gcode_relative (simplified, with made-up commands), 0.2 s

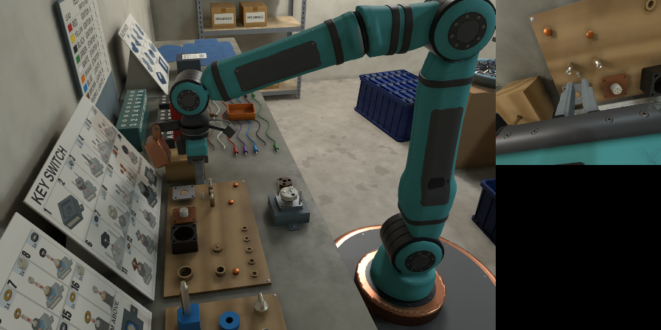R 590 -234 64, -1 0 -100, 26 97 0, 14. Camera 791 529 596, -34 -77 -54, -91 41 -1

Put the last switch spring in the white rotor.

G91 G1 X0.2 Y0.0 Z-6.8
